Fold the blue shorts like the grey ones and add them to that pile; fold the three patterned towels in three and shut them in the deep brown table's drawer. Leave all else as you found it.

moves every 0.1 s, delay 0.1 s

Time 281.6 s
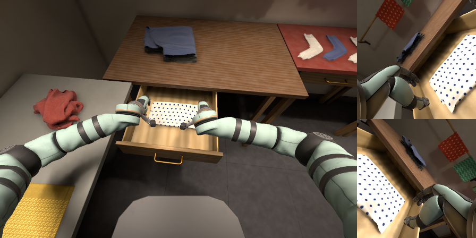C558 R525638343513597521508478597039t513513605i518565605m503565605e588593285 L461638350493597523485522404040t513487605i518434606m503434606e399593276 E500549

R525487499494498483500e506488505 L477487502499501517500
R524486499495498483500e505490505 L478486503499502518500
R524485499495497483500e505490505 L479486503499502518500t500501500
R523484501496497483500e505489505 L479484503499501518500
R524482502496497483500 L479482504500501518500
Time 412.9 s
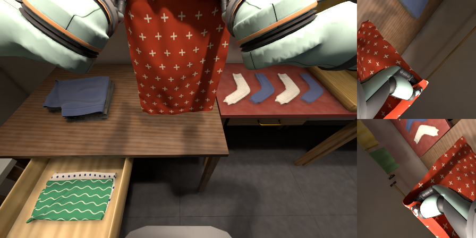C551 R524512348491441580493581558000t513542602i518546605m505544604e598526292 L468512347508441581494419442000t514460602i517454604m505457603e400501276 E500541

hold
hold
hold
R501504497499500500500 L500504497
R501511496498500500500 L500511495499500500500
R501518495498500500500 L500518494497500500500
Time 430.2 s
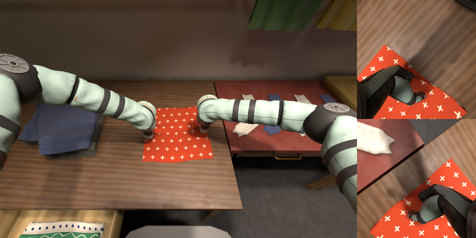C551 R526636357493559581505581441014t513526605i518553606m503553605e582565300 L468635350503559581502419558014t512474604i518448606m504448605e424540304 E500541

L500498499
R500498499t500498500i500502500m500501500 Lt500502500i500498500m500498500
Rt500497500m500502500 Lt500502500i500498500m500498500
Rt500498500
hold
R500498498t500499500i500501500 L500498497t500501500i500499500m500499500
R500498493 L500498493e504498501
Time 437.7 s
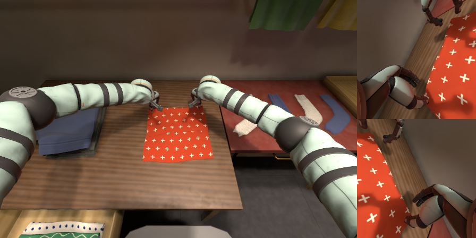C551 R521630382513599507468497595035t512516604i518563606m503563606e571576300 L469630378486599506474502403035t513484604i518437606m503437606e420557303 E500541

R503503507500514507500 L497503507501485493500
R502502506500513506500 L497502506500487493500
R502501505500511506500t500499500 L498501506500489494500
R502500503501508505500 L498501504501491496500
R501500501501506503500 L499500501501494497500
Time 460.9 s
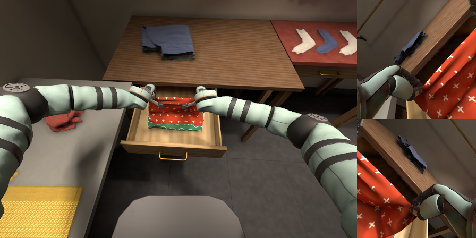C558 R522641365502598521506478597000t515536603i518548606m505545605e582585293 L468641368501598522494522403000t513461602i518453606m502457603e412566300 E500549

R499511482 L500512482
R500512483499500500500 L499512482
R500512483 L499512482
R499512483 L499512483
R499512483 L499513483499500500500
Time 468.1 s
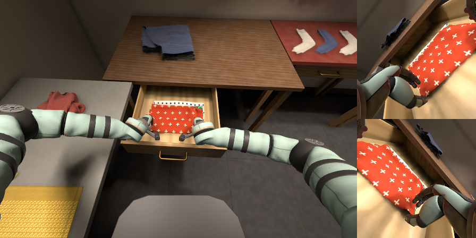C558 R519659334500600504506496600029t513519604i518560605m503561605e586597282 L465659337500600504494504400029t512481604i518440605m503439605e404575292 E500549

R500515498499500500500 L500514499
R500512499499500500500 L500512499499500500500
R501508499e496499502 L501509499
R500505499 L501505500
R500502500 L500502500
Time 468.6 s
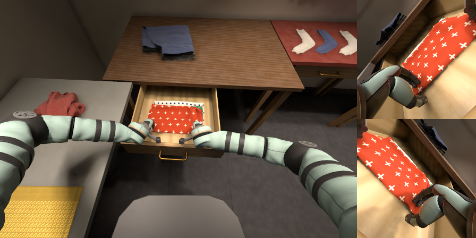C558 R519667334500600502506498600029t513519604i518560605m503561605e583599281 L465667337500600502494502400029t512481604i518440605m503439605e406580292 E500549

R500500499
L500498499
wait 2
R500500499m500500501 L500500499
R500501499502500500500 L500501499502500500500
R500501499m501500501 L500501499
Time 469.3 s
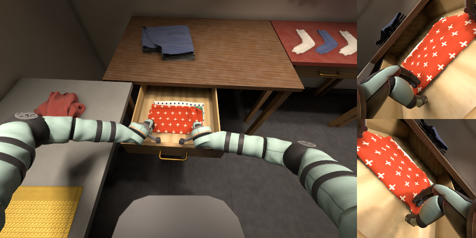C558 R519668334500600502506498600029t513519604i518560605m503560605e583600281 L465668337500600502494502400029t512481604i518440605m503439605e407580291 E500549

R501501499502500500500 L500501499502500500500
R501502499503500500500 L501501499503500500500
R500502499m500501500 L501501499
R500500499501500500500 L500500499501500500500
hold
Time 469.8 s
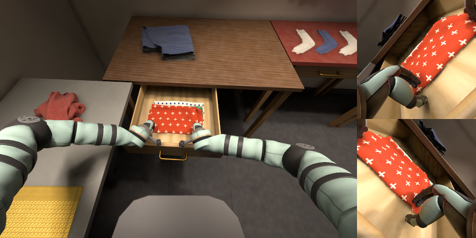C558 R519669334500600506506494600029t513519604i518560605m504560606e583601280 L465669337500600506494506400029t512481604i518440605m503439605e407583290 E500549

hold
R500499501t500501500i500498500m499499500 L500499500t501499500i500501500m500502500
R500499502t500506499i500497499m500497499 L500499501t501494499i500503500
R501499502t500501500i500499500m500498500 L500499502t500498500i500501500
R501499501t500503500i500497500m500495500 Lt500496500i500504500m500505500
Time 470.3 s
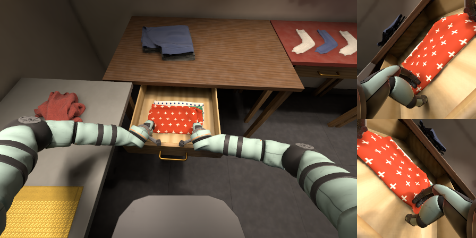C558 R519670334500600507506493600026t513520604i518559605m503559605e582601280 L465670338500600507494507400026t513480604i518441605m503441605e407583290 E500549

R500499501t500502501i500498501 L500498501e503497503
R500499502i500497500m500496500 L500498502t500497500i500504500m500504500e503497504
Rt500503500i500496500m500497500 L501498502t500497500i500504500m500504500
R501498502t500504500i500496500m500496500 L501499502t500497500m500505500
R501498502t500505500 Lt500497500i500504500
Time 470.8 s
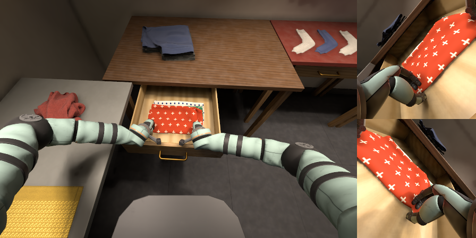C558 R519670335500600507506493600018t513523605i518555605m504553605e582601280 L465669339500600507494507400017t513476604i518446605m503446605e408582291 E500549

R500499501i500496500m500496500 L500498501t500497500i500504500m500504500
R500499501t500504500i500496500 L500498502t500497500m500503500
R500499502t500507498i500496499 L500499502t500497500i500504500m500505500
R500499502t501518493i499490496m500495498 L500499501t500496500i500504500m500505500
R500498501t500504500i500497500m500497500 L500499501t500496500i500504500m500505500
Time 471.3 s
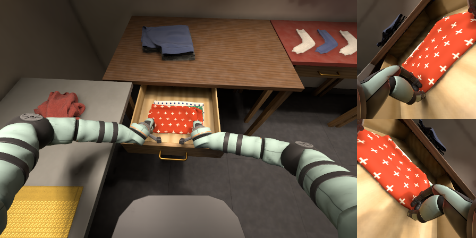C558 R520669337500600507506493600006t513530604i518549605m504548605e582600281 L465669340500600507494507400007t513471604i518451605m504452605e408582291 E500549

Rm500497501 Lt500496500i500504500m500505500
Rt500494502i500504501m500497501 Lt500495500i500505500m500505500
Rm500496501 L500499499t500494500i500505500m500506500
Rm500495500 Lt500498499i500506499m500506499
Rm500495500 Lt500495498i500506498m500503498
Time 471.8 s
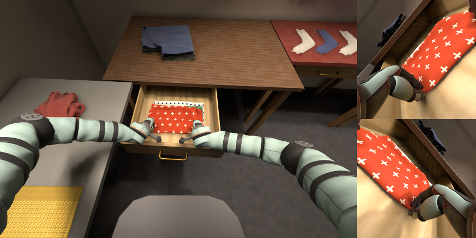C558 R519669337500600507506493600003t513531605i518549605m504544605e582600281 L465669341500600507494507400002t513471606i518455606m503457607e408582292 E500549

Rt501508498i500497499m500498498 Lt501479492i499512495m501508495
Rt502522491i500488495m500495496 Lt503466484i498519490m501511493
Rt504533483i499480491m501491494 Lt505459477i497522487m501514492
Rt504531481i499481490m501490494 Lm501514492
Rt505525484
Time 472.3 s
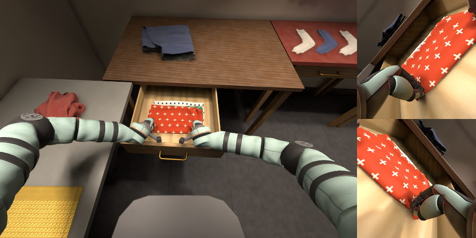C558 R519669337500600507506493600000t513540601i518545603m503538603e582600281 L465669341500600507494507400000t513466604i517465603m504459606e408582292 E500549

Ri498482490
R500499500t505521486m501492495
Rt505522486 Lt507466479
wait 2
R500497499 L500498500t507467479
R500494500m501491495 L500495500
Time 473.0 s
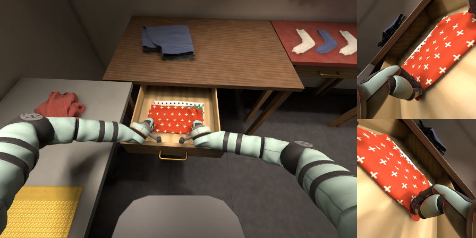C558 R519669337500600507506493600000t513545600i519544603m504538603e582600281 L465669341500600507494507400000t511464604i517465603m503458606e408582292 E500549

R501492500501500500500 L500492500501500500500
R501490500 L500490501
R501489501i497483491 L501489501501500500500
R500489501501500500500 L501489500
R500490500e501495504 L500490500
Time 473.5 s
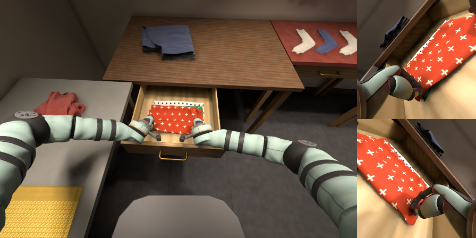C558 R520665338500600508506492599000t512545600i519543603m503537603e583599281 L465665341500600508494508401000t510463603i517465603m503457606e407580292 E500549

R500491500i497483491m501493495 L500491500
R500493500t503515490i498488494m501496497 L500493500501500500500
R500495500t502508495i499493497m500498498 L500495500
R500496500t501500499i500498500m500501500
Rt501492502i502503503m500502502
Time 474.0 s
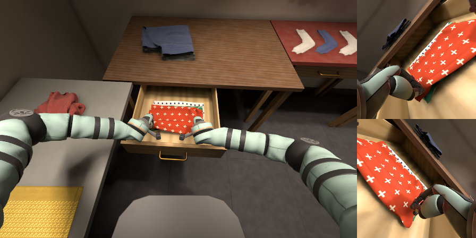C558 R520662338500600508506492599000t511546599i518543603m503537603e584598282 L465662342500600509494509401000t510463603i517465603m503457606e406578292 E500549

Rt500490503i501504503m500503502
Rt499491502
Rm500503501 L500498499
R500499498501500500500t498493502m500504501
Rt498491502i499501500m500507501
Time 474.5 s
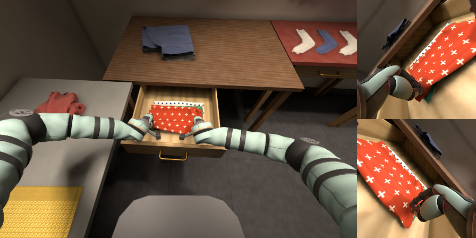C558 R520662338500600508506492599000t513539600i520547607m503539604e584598283 L465662342500600509494509401000t510463603i517465603m503457606e406578292 E500549

R500498497t497488502i499504500m499509501
R500498496501500500500t498491502i499503500m500508501
R500499496t499491501i500507499m500510500
R499500496501500500500t500496501i500503499m501506500
R499500496t501493501i500507499m500508500
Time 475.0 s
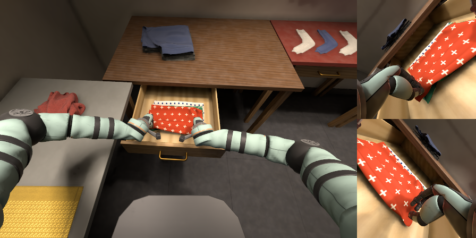C558 R519662337500599510506490599013t510526603i519552606m503551605e584598282 L465662342500600509494509401000t510463603i517465603m503457606e406578292 E500549

R500500496501500500500t501497501i499503500m500504500
R500499497t501493501i499508500m500508500
R500499497501500500500t501498500i499503500m500503500
R500500497t501493500i500507500m500507500
R500502498501500500500t501498500i500501500m500501500
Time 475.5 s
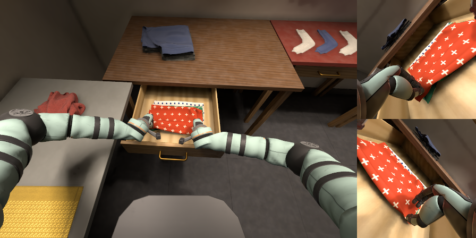C558 R519663336500599512506488599027t512520604i518559606m503559605e584599280 L465662342500600509494509401000t510463603i517465603m503457606e406578292 E500549

R500505498t501495501i500505500m500505500
R500508498t501498501i500502500m500502500
R500510498t500496500i500504500m500504500
R500511498t500498500i500501500m500502500
R500509498t500498500i500502500m500502500
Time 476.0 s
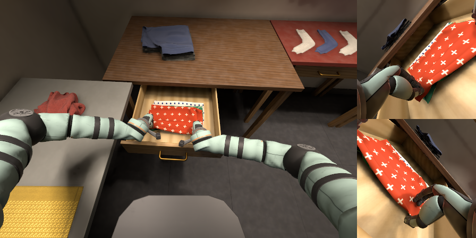C558 R519667335500599512506488599037t513514605i518564606m503564605e583601279 L465662342500600509494509401000t510463603i517465603m503457606e406578292 E500549

R500505499
hold
R501500499
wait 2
R500500500t500501500i500498500m500498500
R500500501t500507499i500495499
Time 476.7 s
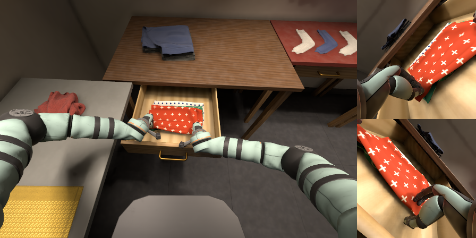C558 R519670335500599512506488599040t513513605i518566606m503566605e582602279 L465662342500600509494509401000t510463603i517465603m503457606e406578292 E500549

Rt501518497i499488498m500494499
R501500501t502523494i499486497m500493498
Rt503529490i499481495m501489497
R500498500t503527487i500481493m501488497
R500498500499500500500t502518492i500486495m500490498e498496505
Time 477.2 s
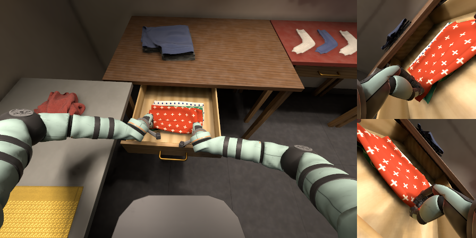C558 R519670336500599512506488599002t514538599i517549602m504556603e582602279 L465662342500600509494509401000t510463603i517465603m503457606e406578292 E500549

R500498501t501512495i500488496
Rt501508497i499490497m500496500
Rt500505498i499491497m500497500
R501499500t500502500i499493498m500498500
R501499501t500503500i500492498m500498500
Rt500506498i500490497m500497499
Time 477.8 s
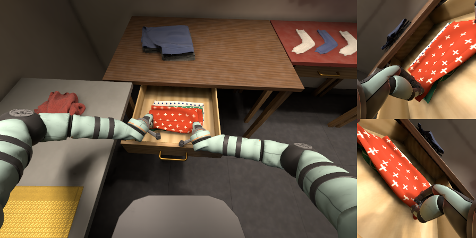C558 R519670336500599511506489599000t514539599i517550604m503550603e582601280 L465662342500600509494509401000t510463603i517465603m503457606e406578292 E500549

R500499500t501511496i500487496m500496499
R500499501t502519490i499482492m500492497
Rt502521488i499481491
R501499500t502523487i498479490m501491497
R501499500499500500500t502523486m501491496
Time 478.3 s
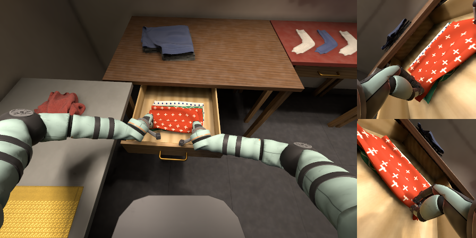C558 R519670337500599511506489599000t515539600i519549604m503548603e582601281 L465662342500600509494509401000t510463603i517465603m503457606e406578292 E500549

Ri499478489
R500500501t503523486i499477489m500491496
hold
Rt503524486m501491496
Rt503524485i499477488m501491496
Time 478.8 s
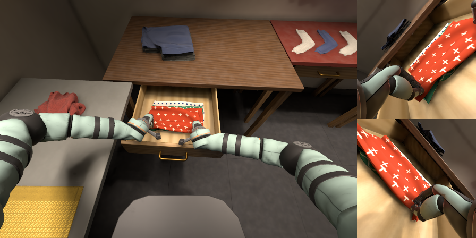C558 R519670338500599510506490599000t514539601i517549605m503547604e581600281 L465662342500600509494509401000t510463603i517465603m503457606e406578292 E500549

hold
hold
Rt503525485m501490495
R501498499
R501495499i498476488
R501490500 L500497500
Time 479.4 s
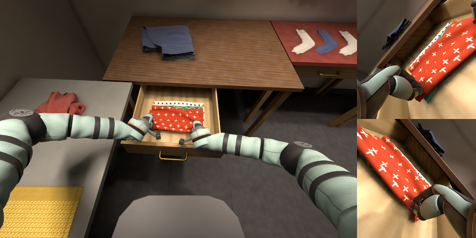C558 R519669338500599510506490599000t515540601i519549605m503545603e581600281 L465662342500600509494509401000t510463603i517465603m503457606e406578292 E500549

R501485502 L500495500501500500500
R502484502t503525484i498475487 L501494501
R501483502 L501493501501500500500
R501483503 L501492502e501495503
R501484504501500500500 L500491502501500500500e501494504
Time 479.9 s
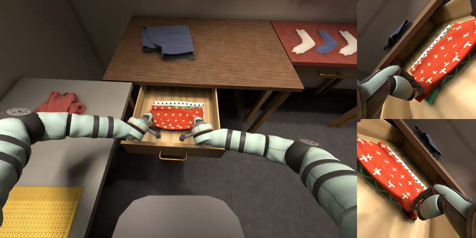C558 R520662339500599510506490599000t515540601i518548605m503544603e584598282 L465660343500599510494510401000t510463603i517465603m503457606e405577292 E500549

R502484505e503493507 L500490503502500500500
R502484506501500500500e502492507 L500489505
R501485506501500500500e501493505 L500488506501500500500
R501485507502500500500e501494505 L501486507501500500500
R502486507e500494505 L501486507501500500500
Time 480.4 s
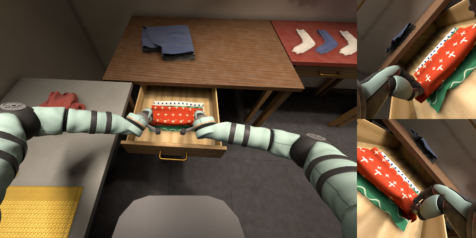C558 R521654342500599512506488599000t515540601i518548605m503543603e586595284 L465654346501599512494512401000t510463603i517465603m503457606e405574293 E500549

R501487506501500500500 L501486507501500500500
R501489505 L501488506501500500500
R501492504 L500491504501500500500
R500495503 L500494502
R500497501
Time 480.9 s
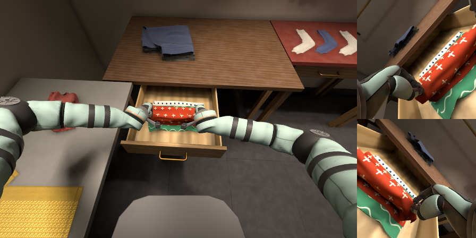C558 R521649346500599513506487599000t515540601i518548605m503543603e586592286 L466649349501599514494514401000t510463603i517465603m503457606e404570295 E500549

L500498500
hold
hold
R501495501501500500500 L500495501
R501491504 L500492504
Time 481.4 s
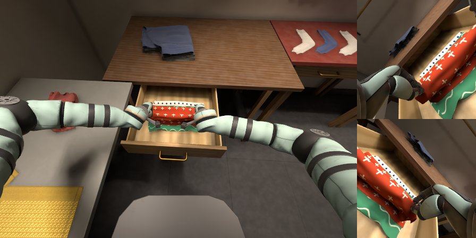C558 R521649346500599514506486599000t515540601i518548605m503543603e586592286 L466649350501599514494514401000t510463603i517465603m503457606e405570295 E500549

R501488508 L501488508501500500500
R502485511501500499500 L501484511
R502484512 L501484512501500500500
R501484513501501500500 L501485513
R501486514502501500500m501493496 L501485514502500500500e505490506
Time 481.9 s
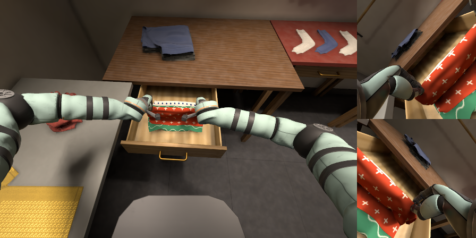C558 R522642352501599515506485599000t515540601i518548605m503543603e586589289 L466642356501599515494515401000t510463603i517465603m503457606e405567296 E500549

R502487514e498490509 L501486514
R502487514 L501487514501500500500
R501488514501500500500t503526484 L502488514501500500500
R501489514502500500500 L501489515502500500500
R501489516 L501490515
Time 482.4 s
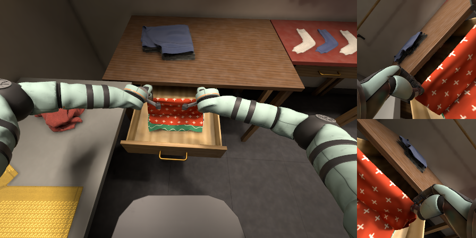C558 R522636360501599517507483598000t515540601i518548605m502543603e585584292 L467635364501599517494517402000t510463603i517465603m503457606e407562299 E500549

R501490516 L501490516
R502491517502500500500i497474487 L501490517502500500500
R502491517 L502491517
R502492517502500500500m502493496 L501493517502500500500
R501494517t503526483e491492507 L501495517e513498505
